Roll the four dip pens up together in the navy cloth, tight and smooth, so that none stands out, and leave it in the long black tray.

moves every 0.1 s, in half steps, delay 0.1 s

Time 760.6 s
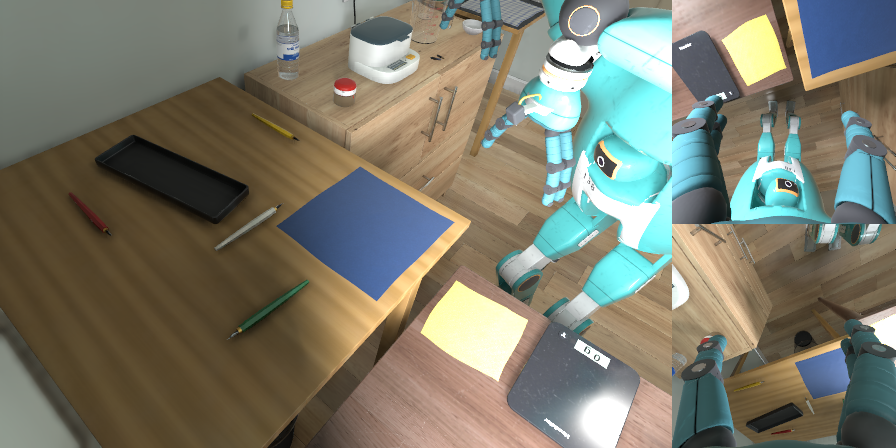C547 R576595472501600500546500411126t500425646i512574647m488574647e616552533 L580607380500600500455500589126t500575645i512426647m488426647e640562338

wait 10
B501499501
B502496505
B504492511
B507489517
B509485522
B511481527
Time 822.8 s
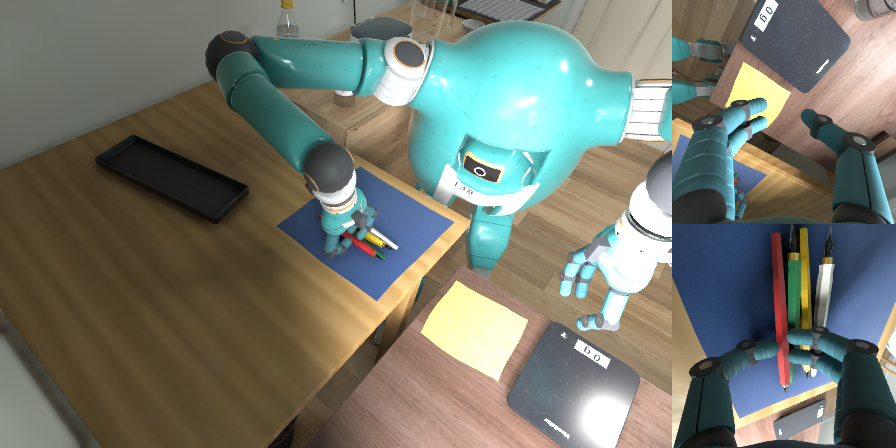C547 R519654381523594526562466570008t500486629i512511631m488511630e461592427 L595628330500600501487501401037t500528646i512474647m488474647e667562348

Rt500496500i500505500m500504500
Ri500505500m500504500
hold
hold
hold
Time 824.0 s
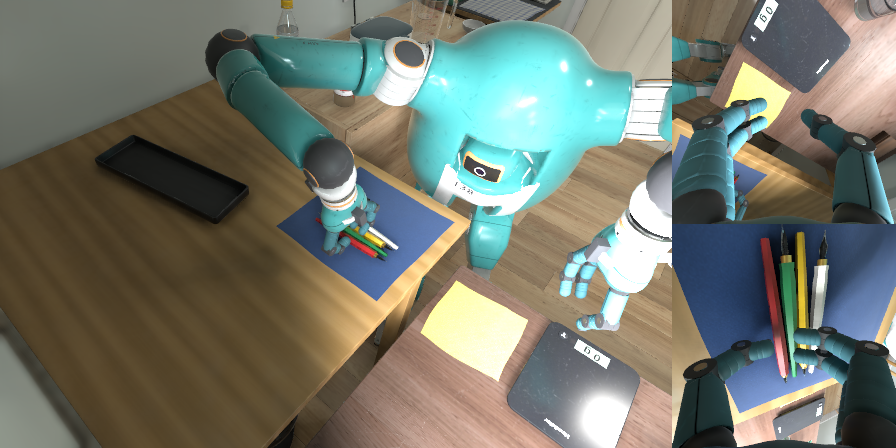C547 R519651381523594525562466570019t500482629i512517631m488517630e461591427 L595629330500600501487501401037t500528646i512474647m488474647e667562348

R503458503476498523500
R504464505470500529500
R505474502473500526500
R503484501481500517500
R502492499490500508500
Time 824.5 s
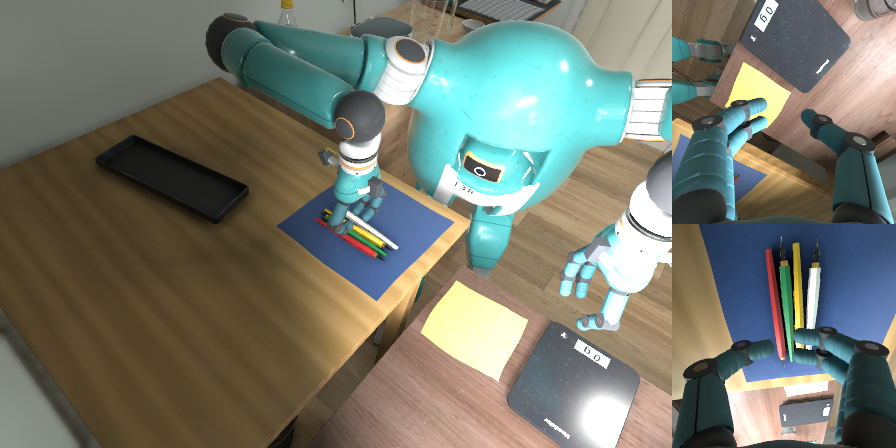C547 R519643381502600503566496575019t500482629i512517631m488517630e461586430 L596628330500600501487501401037t500528646i512474647m488474647e667562348

R500498500497500503500
hold
hold
B500500499
B499500493
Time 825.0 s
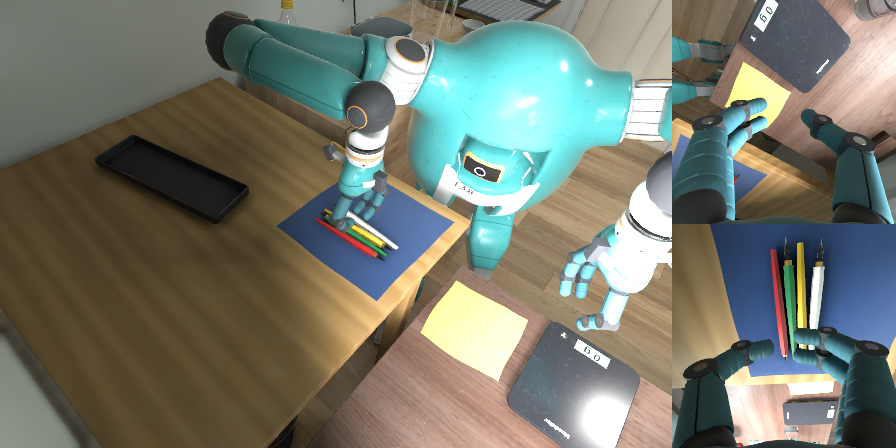C547 R519642381500600500566500575019t500482629i512517631m488517630e461585430 L595629330500600501487501401037t500528646i512474647m488474647e667562348

B499500482
B498501468
B497501455
B496501444
B495501436
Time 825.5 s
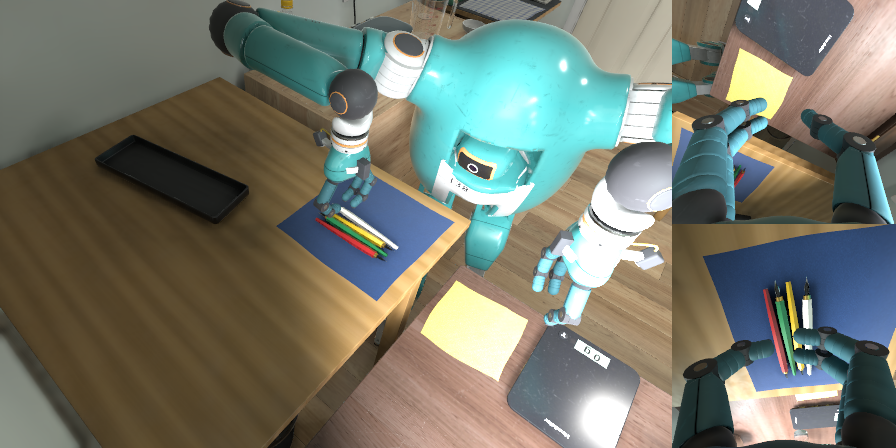C547 R511642393500600500575500566019t500482629i512517631m488517630e460585450 L580629332500600501474501403037t500528646i512474647m488474647e653562341

B494501430
B494501426
B495502424
B495502426
B495502430
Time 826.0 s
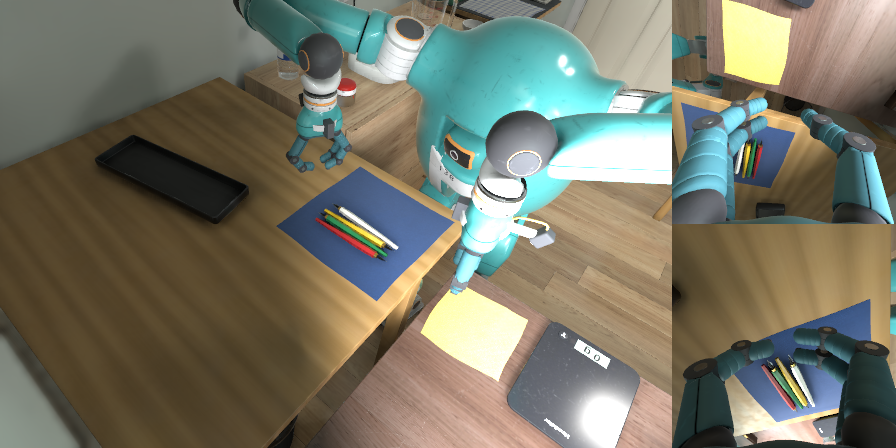C547 R500642420500600500589500545019t500482629i512517631m488517630e464585483 L552628344501600501451501413037t500528646i512474647m488474647e629562335

B495501438
B496501446
B497501456
B498500468
B499500482
